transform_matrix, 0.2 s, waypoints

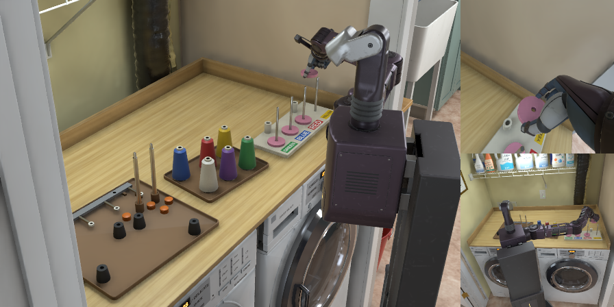R 213 -775 183, 35 -14 -93, -31 -95 2, 36, tips 12 4 105, 13 68 105, 5 37 53, -8 35 48, -18 34 44. Base. Camera 107 1213 1054, 16 -84 -52, -98 -19 0
matrix: 0.882 -0.314 0.350 0.213 -0.283 -0.949 -0.138 -0.775 0.376 0.023 -0.926 0.183; gripper: 0.036; thumb: 0.012 0.004 0.105; index: 0.013 0.068 0.105; middle: 0.005 0.037 0.053; ring: -0.008 0.035 0.048; little: -0.018 0.034 0.044
base: 0.000 0.000 0.000

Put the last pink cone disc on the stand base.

matrix: 0.860 -0.380 0.341 0.181 -0.344 -0.925 -0.161 -0.805 0.376 0.021 -0.926 0.172; gripper: 0.021; thumb: 0.014 0.020 0.104; index: 0.014 0.053 0.103; ring: -0.008 0.035 0.047; little: -0.018 0.035 0.043
